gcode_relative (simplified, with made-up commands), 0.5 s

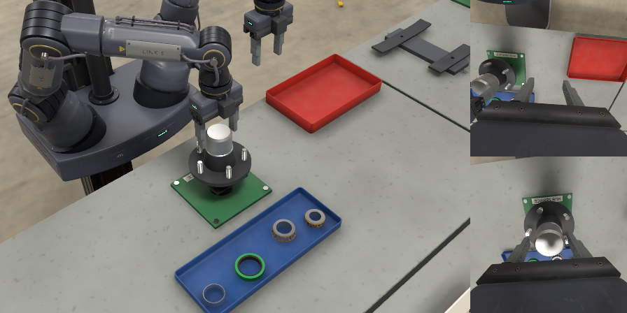R 462 39 186, 1 0 -100, 0 100 0, 78. L 393 248 269, 0 0 -100, 0 100 0, 58. Base. Camera 1170 -499 994, -55 45 -70, 64 76 -1

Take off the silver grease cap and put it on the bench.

T1 G91 G1 X0.1 Y0.8 Z-9.6 A0.2 B-0.2 C0.5 S38.0
